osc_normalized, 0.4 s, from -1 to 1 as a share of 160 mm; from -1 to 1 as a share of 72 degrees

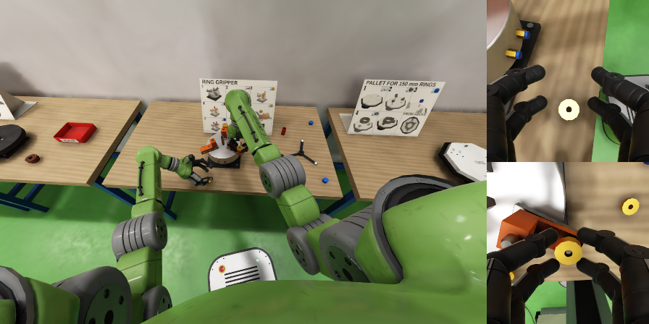R 590 -98 136, 0 0 -100, -30 -95 0, 18, tips 18 -17 146, 18 17 146, -18 17 146, -18 -17 146. L 510 71 72, -6 -75 -66, -100 8 1, 46, tips 18 31 147, 18 -31 147, -18 -31 147, -18 31 147. Base. Camera 105 -14 742, 55 -12 -83, -21 -98 0

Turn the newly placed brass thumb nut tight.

[-0.001, 0.002, 0.016, 0.000, 0.000, 0.055, 0.70, 0.000, 0.000, 0.000, 0.000, 0.000, 0.000, 0.000, 0.000, 0.000, 0.000, 0.012, -0.003, -0.002, -0.001, 0.001, 0.000, 0.000, 0.000, 0.27, 0.000, 0.000, 0.000, 0.000, 0.000, 0.000, 0.000, 0.000, 0.000, 0.000, 0.000, 0.000, 0.000, 0.000, 0.000]
